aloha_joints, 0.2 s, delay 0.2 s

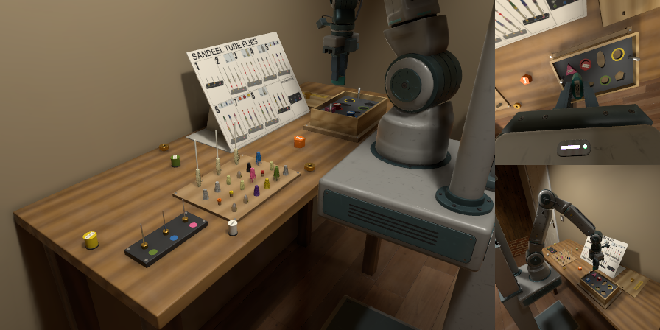R joints 16 20 -32 118 15 45 -43, 368 -287 166, 0 0 -100, -24 -97 0, 22. Torso joints 562. Base. Camera -131 836 480, 54 -71 -46, -80 -60 -3
[0.280, 0.346, -0.554, 2.066, 0.257, 0.792, -0.745, 0.20, 0.562, 0.000, 0.000, 0.000]

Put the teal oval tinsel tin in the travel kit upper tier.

[0.474, 0.555, -0.476, 1.919, 0.360, 0.742, -1.120, 0.00, 0.561, 0.000, 0.000, 0.000]
